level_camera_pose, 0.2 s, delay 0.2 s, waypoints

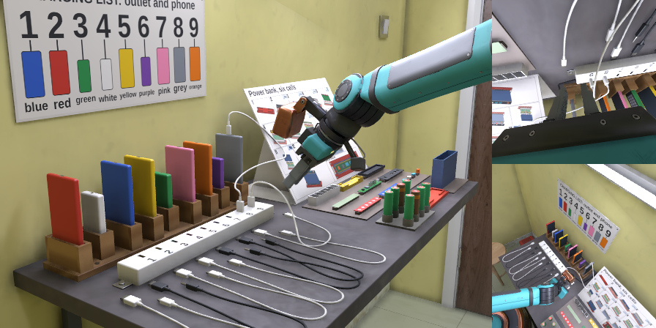R 98 294 1077, -55 78 29, -49 -1 -87, 26. Base. Camera 384, 0 23 97, 100 1 0
R524574519445578529451499413026 B500500500

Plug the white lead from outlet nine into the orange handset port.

R526580521456577547427500432026
